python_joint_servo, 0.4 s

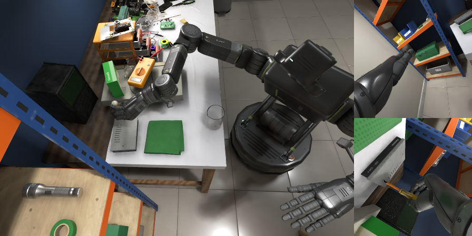R joints 148 54 -111 90 39 -61 -9, 762 -438 884, 43 -85 -30, 87 48 -11, 14, tips 16 31 124, 22 59 125, 5 60 124, -13 59 121, -27 58 110. L joints 138 74 -75 128 78 -64 42, 558 226 879, 39 -14 -91, -85 32 -42, 30, tips 56 -104 75, 27 -144 97, 5 -154 101, -18 -145 98, -39 -121 88. Torso joints 21. Camera 847 73 1530, -30 -42 -86, -74 67 -7
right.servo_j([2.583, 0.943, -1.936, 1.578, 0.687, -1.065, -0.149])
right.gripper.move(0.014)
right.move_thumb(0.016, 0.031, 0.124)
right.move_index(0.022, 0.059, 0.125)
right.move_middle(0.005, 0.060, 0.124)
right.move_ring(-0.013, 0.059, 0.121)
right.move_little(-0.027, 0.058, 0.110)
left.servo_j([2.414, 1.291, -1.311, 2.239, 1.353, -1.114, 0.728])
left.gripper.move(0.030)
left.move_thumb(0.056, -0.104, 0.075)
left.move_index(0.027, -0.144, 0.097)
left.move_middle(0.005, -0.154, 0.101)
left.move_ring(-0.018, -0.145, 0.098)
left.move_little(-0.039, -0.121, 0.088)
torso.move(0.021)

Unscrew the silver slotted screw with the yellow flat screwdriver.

right.servo_j([2.512, 0.667, -1.947, 1.301, 0.662, -1.439, 0.050])
right.gripper.move(0.000)
right.move_thumb(0.021, 0.074, 0.101)
right.move_index(0.020, 0.033, 0.111)
right.move_middle(0.005, 0.050, 0.120)
right.move_ring(-0.012, 0.053, 0.119)
left.servo_j([2.414, 1.292, -1.311, 2.240, 1.354, -1.114, 0.728])
left.gripper.move(0.031)
left.move_thumb(0.055, -0.103, 0.074)
left.move_middle(0.005, -0.155, 0.100)
left.move_little(-0.040, -0.123, 0.085)
